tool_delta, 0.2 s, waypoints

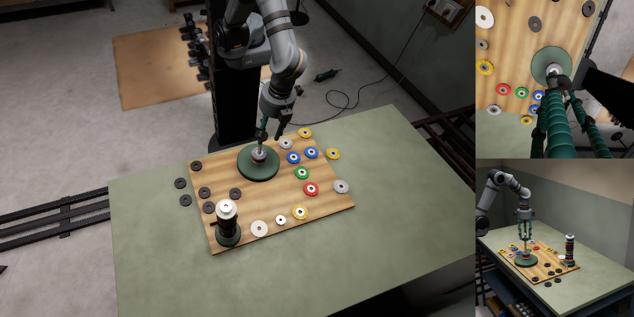R 102 712 575, -8 100 2, -98 -9 19, 54. Base. Camera 914, 0 83 56, 100 0 0

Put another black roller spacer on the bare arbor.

R501494542483500500496
